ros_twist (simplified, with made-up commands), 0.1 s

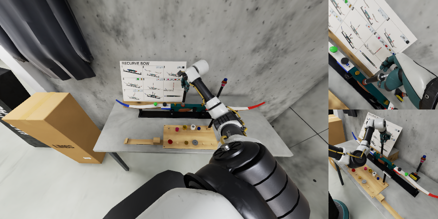R 507 -540 284, 0 1 -100, 93 -36 0, 34, tips 11 20 125, 23 68 126, 7 69 125, -10 40 66, -21 39 59. Base. Head -34 47. Camera 57 -52 756, 56 -38 -73, -57 -82 0

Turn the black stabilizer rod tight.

twist: {linear: {x: -0.060, y: 0.035, z: 0.000}, angular: {x: 0.00, y: 0.00, z: 0.00}}
gripper: {position: 0.029}
thumb: {thumb_x: 0.000, thumb_y: 0.000, thumb_z: 0.000}
index: {index_x: 0.000, index_y: 0.000, index_z: 0.000}
middle: {middle_x: 0.000, middle_y: 0.000, middle_z: 0.000}
ring: {ring_x: 0.000, ring_y: 0.000, ring_z: 0.000}
little: {little_x: 0.000, little_y: 0.000, little_z: 0.000}
cmd_vel: {linear: {x: 0.000, y: 0.000}, angular: {z: 0.00}}
head: {pan: 0.00, tilt: 0.00}
